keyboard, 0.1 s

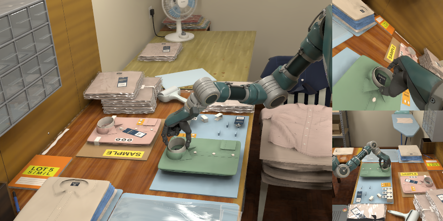R -12 717 1239, 0 100 1, -96 -1 27, 38, tips 14 11 124, 15 83 125, 6 44 68, -10 42 60, -21 40 54. Base. Camera 796, -3 43 90, 100 7 0

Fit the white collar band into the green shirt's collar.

> z3 thumb 0 -1 0 index 0 1 0
